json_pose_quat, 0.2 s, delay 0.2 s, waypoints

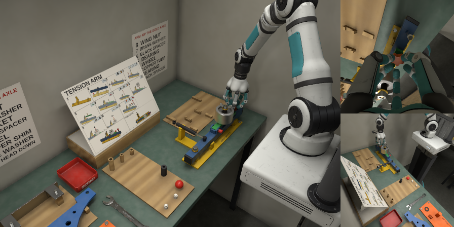R 440 -297 136, 0 7 -100, -88 48 3, 32, tips 0 -22 147, 24 -4 148, 13 22 148, -17 19 148, -18 -6 145. Base. Camera -17 802 953, 49 -62 -61, -78 -63 2
{"arm": {"position": [0.440, -0.297, 0.136], "rotation": [0.019, -0.511, 0.859, 0.030], "gripper": 0.032, "thumb": [0.000, -0.022, 0.147], "index": [0.024, -0.004, 0.148], "middle": [0.013, 0.022, 0.148], "ring": [-0.017, 0.019, 0.148], "little": [-0.018, -0.006, 0.145]}, "base": [0.000, 0.000, 0.000]}

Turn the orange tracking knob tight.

{"arm": {"position": [0.440, -0.296, 0.150], "rotation": [0.025, -0.555, 0.831, 0.036], "gripper": 0.039, "thumb": [0.000, -0.028, 0.147], "index": [0.026, -0.009, 0.147], "middle": [0.016, 0.022, 0.147], "ring": [-0.017, 0.023, 0.147], "little": [-0.026, -0.009, 0.146]}, "base": [0.000, -0.001, 0.000]}
